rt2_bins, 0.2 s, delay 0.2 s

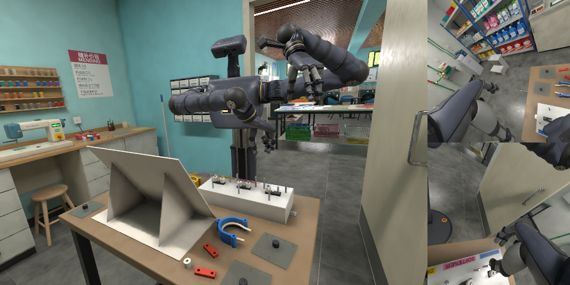R 435 201 196, 1 0 -100, -65 76 0, 34, tips 15 22 125, 24 71 126, 6 71 125, -10 40 66, -21 39 60. L 484 326 385, 0 -1 -100, -84 -55 0, 96, tips 15 11 123, 24 -104 125, 6 -105 125, -10 -40 66, -21 -39 59. Base. Camera 1143 305 415, -90 -37 -25, -36 93 -7

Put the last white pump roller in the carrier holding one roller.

0 128 128 128 128 128 128 164 128 128 128 128 128 128 128 128 128 128 128 128 128 128 128 146 130 113 128 128 112 84 128 124 128 128 134 128 128 136 128 128 128 128 128 128 128 128 128 128
